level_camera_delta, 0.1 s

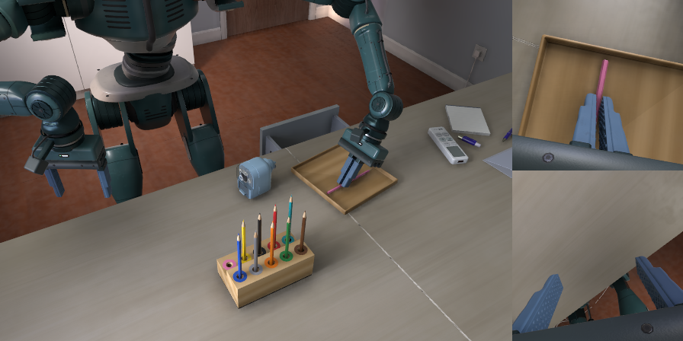R -339 593 635, -1 100 1, -100 -1 1, 84. L 222 741 826, -40 87 -28, -58 0 82, 6. Base. Camera 762, 0 65 76, 100 0 0

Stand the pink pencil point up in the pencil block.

R500500500 L492484495498502498494 B500500500
